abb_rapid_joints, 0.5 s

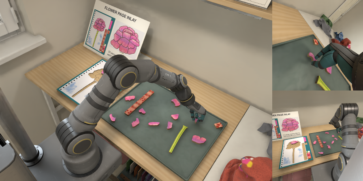R joints 15 38 -2 93 -53 42 100, 521 -235 33, 0 -4 -100, 20 -98 4, 2, tips 13 29 105, 13 50 105, 6 37 59. Torso joints 446. Base. Camera -141 -419 845, 55 44 -71, 64 -77 1
MoveAbsJ [14.9,37.8,-2.2,92.8,-53.1,42.3,100.1], vmax, fine, tool0;
g_MoveTo 1.8;
Set_thumb [12.7,29.2,104.5];
Set_index [13.1,50.0,105.4];
Set_middle [5.6,37.1,58.8];
Set_torso [446.1];
Set_base [0.0,0.0,0.0];

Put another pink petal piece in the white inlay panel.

MoveAbsJ [4.5,27.7,0.8,104.8,-55.7,43.6,104.6], vmax, fine, tool0;
g_MoveTo 0.1;
Set_thumb [12.8,32.5,104.6];
Set_index [13.1,47.2,105.3];
Set_middle [5.6,37.0,58.5];
Set_base [0.2,-0.1,0.0];
